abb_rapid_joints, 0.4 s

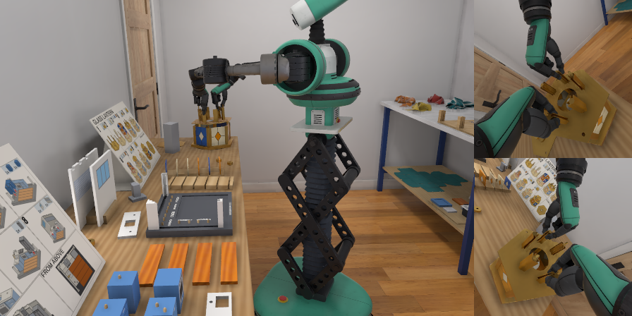R joints 90 52 -95 90 99 -46 -20, 557 -162 181, 6 0 -100, 60 80 4, 0, tips 16 38 124, 17 55 127, 7 45 62, -10 38 59, -22 42 51. L joints 90 19 -95 68 102 -48 -23, 573 -44 179, 5 1 -100, -39 92 -1, 0, tips 15 -39 124, 16 -56 126, 6 -45 63, -10 -38 59, -22 -41 51. Torso joints 372. Base. Camera -431 1528 513, 45 -85 -30, -89 -46 -2
T_ROB_R: MoveAbsJ [89.5,52.1,-94.6,90.4,98.7,-45.7,-19.9], vmax, fine, tool0;
T_ROB_R: g_MoveTo 0.0;
T_ROB_R: Set_thumb [16.3,37.5,124.0];
T_ROB_R: Set_index [16.8,55.1,126.6];
T_ROB_R: Set_middle [6.5,44.8,62.4];
T_ROB_R: Set_ring [-10.2,37.7,58.7];
T_ROB_R: Set_little [-22.2,42.2,51.1];
T_ROB_L: MoveAbsJ [89.8,18.7,-95.0,68.4,102.0,-47.9,-22.8], vmax, fine, tool0;
T_ROB_L: g_MoveTo 0.0;
T_ROB_L: Set_thumb [15.2,-38.5,123.7];
T_ROB_L: Set_index [16.0,-56.2,125.6];
T_ROB_L: Set_middle [6.4,-44.9,62.7];
T_ROB_L: Set_ring [-9.7,-38.0,58.8];
T_ROB_L: Set_little [-21.7,-41.4,51.3];
Set_torso [371.8];
Set_base [0.0,0.0,0.0];

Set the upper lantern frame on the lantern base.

T_ROB_R: MoveAbsJ [88.8,52.3,-94.9,90.8,97.5,-44.6,-19.3], vmax, fine, tool0;
T_ROB_R: Set_thumb [17.9,61.2,113.5];
T_ROB_R: Set_index [21.1,26.4,113.4];
T_ROB_R: Set_middle [6.5,44.8,62.3];
T_ROB_R: Set_ring [-10.3,37.7,58.9];
T_ROB_R: Set_little [-21.9,42.3,51.0];
T_ROB_L: MoveAbsJ [89.1,18.8,-95.2,68.5,101.3,-47.3,-23.0], vmax, fine, tool0;
T_ROB_L: Set_thumb [17.8,-60.9,114.0];
T_ROB_L: Set_index [21.6,-30.2,112.9];
T_ROB_L: Set_ring [-9.9,-38.4,58.8];
T_ROB_L: Set_little [-21.1,-40.7,51.5];
Set_base [0.0,0.1,0.0];
